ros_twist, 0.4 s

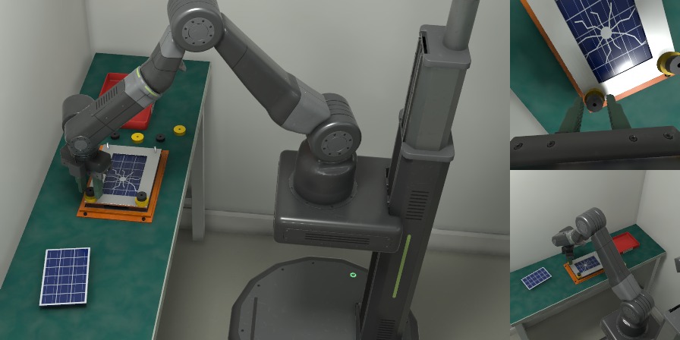R 610 82 57, -1 0 -100, -92 38 1, 34. Base. Camera 167 1401 1376, 3 -74 -68, -100 -8 4

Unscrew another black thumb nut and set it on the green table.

twist: {linear: {x: 0.002, y: 0.000, z: 0.001}, angular: {x: 0.00, y: -0.01, z: -1.12}}
gripper: {position: 0.020}
cmd_vel: {linear: {x: 0.000, y: 0.000}, angular: {z: 0.000}}
